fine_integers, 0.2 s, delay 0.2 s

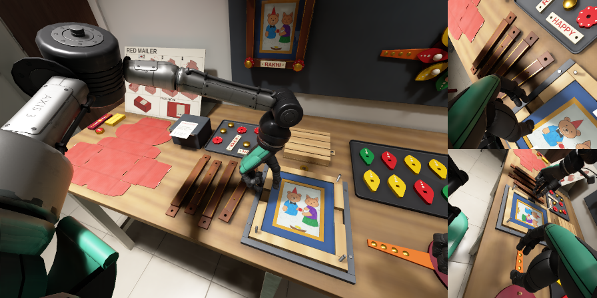R 386 -212 120, 0 0 -100, 17 99 0, 35, tips 15 22 124, 24 72 125, 7 72 125, -10 40 66, -21 39 60. L 447 126 68, -12 -43 -90, 11 -90 42, 31, tips 15 -24 124, 24 -69 126, 6 -70 125, -10 -40 66, -21 -39 59. Base. Head 30 35. Camera 141 44 480, 62 41 -67, 49 -87 -7
38580,-21218,12027,-2706,-31281,-37,3541,1511,2164,12404,2388,7239,12533,652,7171,12533,-969,3976,6577,-2073,3916,5954,44690,12608,6761,26957,1074,-1903,3092,1536,-2374,12419,2388,-6915,12560,640,-7018,12506,-991,-4029,6557,-2115,-3873,5933,0,0,0,5224,6090

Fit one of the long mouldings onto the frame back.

38588,-21245,12007,-2705,-31283,-34,3545,1515,2107,12448,2384,7214,12496,641,7110,12490,-978,3982,6631,-2118,3867,5993,44486,15066,10932,27003,1250,-2433,3100,1534,-2394,12391,2388,-7018,12560,643,-7078,12525,-998,-4016,6519,-2085,-3878,5942,1,11,2,5218,6075
